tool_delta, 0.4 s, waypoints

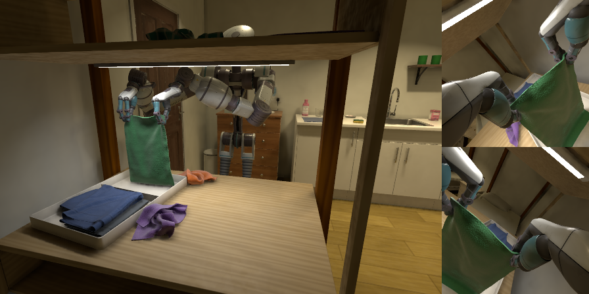R -475 200 1262, -6 98 -16, -24 -17 -96, 0, tips 21 48 154, 30 65 156, 5 62 155. L -285 201 1183, -6 99 -16, 61 16 77, 0, tips 21 -44 154, 31 -62 155, 6 -61 153. Base. Camera 1383, 0 27 96, 100 0 0

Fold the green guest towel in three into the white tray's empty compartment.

R497520521500500500500t504538483i498475489m501489494 L494480521500500500500t504465485i497522490m501508496 B500500500
